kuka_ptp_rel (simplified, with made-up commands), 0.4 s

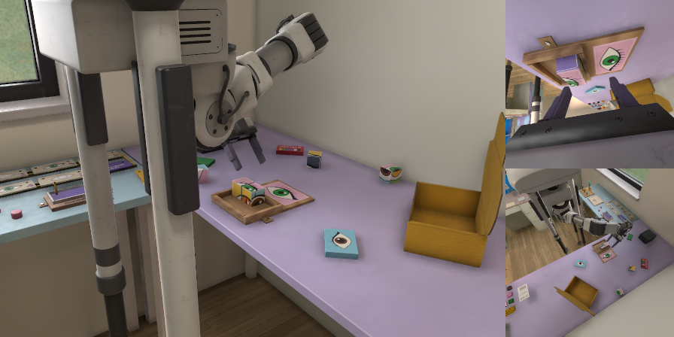R joints -13 107 -120 96 112 -103 8, 553 272 93, 2 -69 -72, 100 4 0, 71. Torso joints 617. Base. Camera -103 -607 521, 56 74 -38, 80 -60 1

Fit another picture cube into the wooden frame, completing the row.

PTP_REL {A1 -3.16, A2 -0.74, A3 -3.31, A4 -14.17, A5 -13.75, A6 0.71, A7 -26.79}
